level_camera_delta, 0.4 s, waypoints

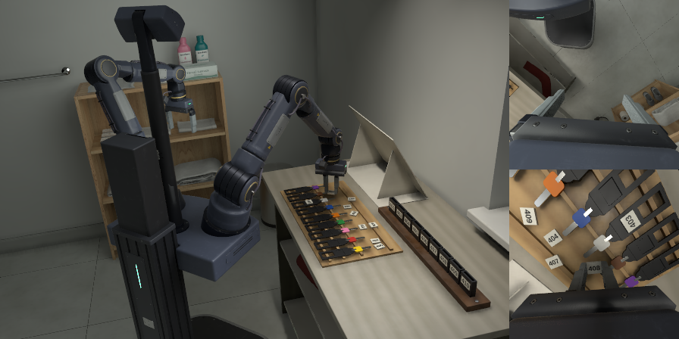R 224 910 1702, 0 100 0, -93 1 37, 27. L -346 683 1899, 0 100 0, -84 0 54, 110. Base. Camera 955, -3 43 90, 100 8 0

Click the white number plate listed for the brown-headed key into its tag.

R485484502500463500473 L500500500500500500500 B500500500
